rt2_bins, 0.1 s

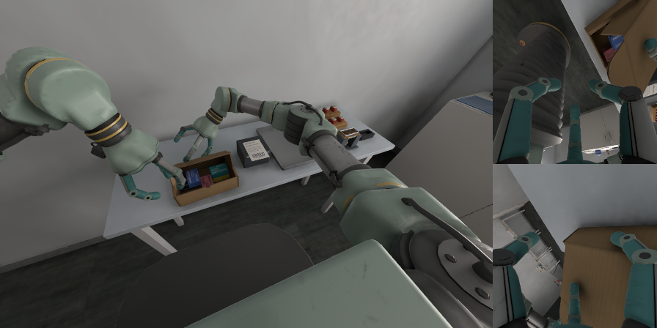R 604 17 110, -13 72 -69, -78 -50 -37, 120, tips 0 -68 147, 59 34 147, -60 34 146. L 382 72 219, -9 -23 -97, 100 -5 -8, 50, tips 0 33 147, 29 -16 147, -29 -16 147. Base. Head -20 48. Camera 101 -27 547, 62 -23 -75, -35 -94 0

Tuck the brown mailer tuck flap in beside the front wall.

0 128 128 128 128 128 128 38 128 128 128 128 128 128 128 128 128 129 116 132 138 138 128 165 128 128 128 128 128 128 128 128 128 128 128 128 128 128
